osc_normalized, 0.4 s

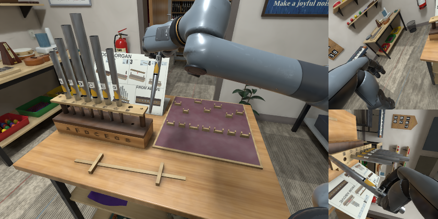R 602 -243 348, 76 -40 -51, 52 84 12, 13, tips 17 32 123, 25 61 125, 6 61 124, -13 42 56. L 458 442 288, 1 0 -100, -95 -31 -1, 68, tips 17 -4 124, 27 -89 125, 6 -89 125, -13 -40 66. Base. Head -25 33. Camera 131 -38 474, 76 -36 -54, -43 -90 0

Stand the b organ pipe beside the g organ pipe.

[-0.084, 0.496, 0.253, -0.308, -0.341, 0.020, 1.00, 0.000, 0.000, 0.000, 0.000, 0.000, 0.000, 0.000, 0.000, 0.000, 0.000, 0.000, 0.000, 0.000, 0.000, 0.000, 0.000, 0.000, 0.000, -0.41, 0.000, 0.000, 0.000, 0.000, 0.000, 0.000, 0.000, 0.000, 0.000, 0.000, 0.000, 0.000, 0.000, 0.000, 0.000, 0.000, 0.000]
